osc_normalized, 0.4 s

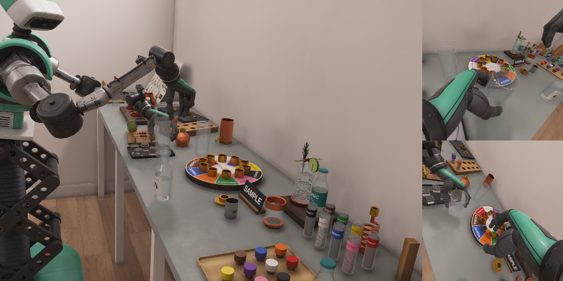R 520 -360 247, 0 0 -100, 82 57 0, 40, tips 15 19 125, 24 74 125, 7 74 125, -10 40 66, -21 39 60. L 523 -185 113, -15 -75 -64, -97 23 -3, 53, tips 14 -14 124, 24 -81 125, 6 -82 125, -10 -41 59, -21 -40 53. Base. Camera 140 -1578 568, 37 88 -30, 93 -36 7

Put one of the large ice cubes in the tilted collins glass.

[0.052, 0.253, -0.136, 0.001, 0.000, -0.139, 0.16, 0.000, 0.000, 0.000, 0.000, 0.000, 0.000, 0.000, 0.000, 0.000, 0.000, 0.000, 0.000, 0.000, 0.000, 0.000, 0.375, 0.395, 0.173, 0.238, -0.188, 0.100, 0.20, 0.000, 0.000, 0.000, 0.000, 0.000, 0.000, 0.000, 0.000, 0.000, -0.006, -0.005, -0.002, -0.002, -0.005, -0.011, 0.000, 0.000, 0.000]
